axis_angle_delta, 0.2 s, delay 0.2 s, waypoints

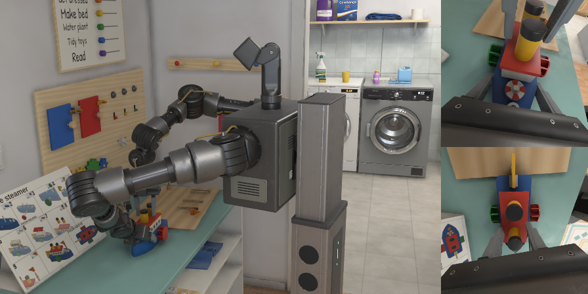R 500 82 115, 0 -1 -100, -90 -44 0, 46. L 487 132 36, 20 -76 -62, -97 -25 0, 83. Base. Camera -526 1385 792, 46 -85 -26, -88 -48 -2

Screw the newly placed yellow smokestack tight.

right position: 1.0 -4.1 0.0; rotation: 0.02 0.04 1.00 1.0
left position: 0.1 -0.1 0.0; rotation: 0.55 0.25 0.80 0.5; gripper: 7.4
base: 0.0 0.0 0.0
